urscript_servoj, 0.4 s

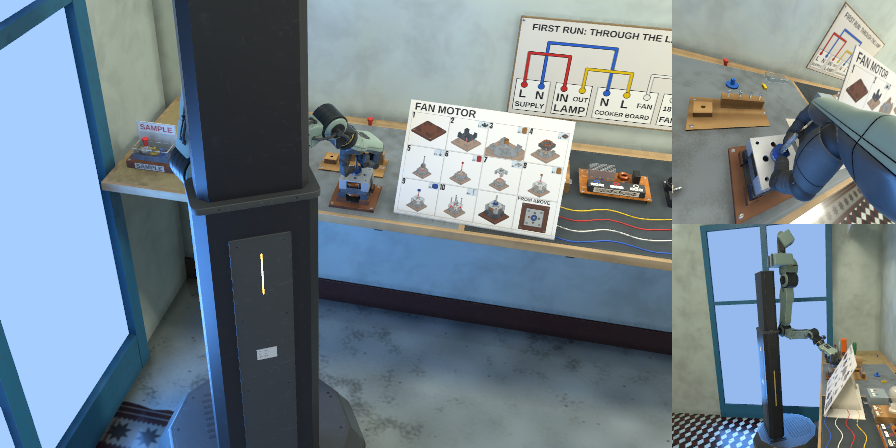R joints 74 -18 116 11 -57 -4, 251 -352 90, 17 -2 -98, 34 -94 8, 12, tips 23 34 128, 24 76 131, 8 54 76, -13 52 67. Torso joints 777. Base. Camera -1432 219 1183, 78 -24 -58, -28 -96 1
servoj([1.2840, -0.3221, 2.0327, 0.2002, -0.9984, -0.0625])
rq_move(229)
set_thumb([0.023, 0.034, 0.128])
set_index([0.024, 0.076, 0.131])
set_middle([0.008, 0.054, 0.076])
set_ring([-0.013, 0.052, 0.067])
set_torso([0.777])
set_base([0.000, 0.000, 0.0000])

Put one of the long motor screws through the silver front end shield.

rq_move(207)
set_thumb([0.023, 0.028, 0.128])
set_index([0.023, 0.085, 0.130])
set_middle([0.008, 0.052, 0.087])
set_ring([-0.013, 0.049, 0.076])
set_base([0.000, 0.000, 0.0004])
